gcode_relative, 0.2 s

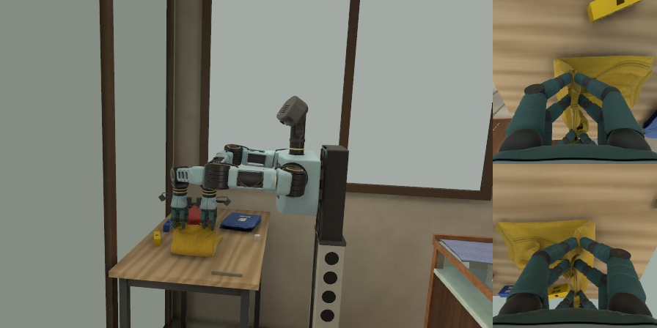R 407 59 925, 0 -5 -100, 3 100 -5, 0, tips 18 -2 130, 19 14 130, -19 5 128, -19 -13 128. L 533 57 924, 0 -4 -100, -3 -100 4, 0, tips 19 6 131, 19 -10 132, -19 -8 131, -19 9 131. Base. Camera 136 1593 1450, 8 -98 -16, -100 -9 4

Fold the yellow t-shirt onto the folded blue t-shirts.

T1 G91 G1 X-5.2 Y25.7 Z-0.2 A-0.1 B0.1 C1.7 S0.0
T2 G91 G1 X-5.3 Y28.6 Z0.0 A0.4 B0.0 C1.6 S0.1
M100 (base) 2.8 -13.5 -1.7
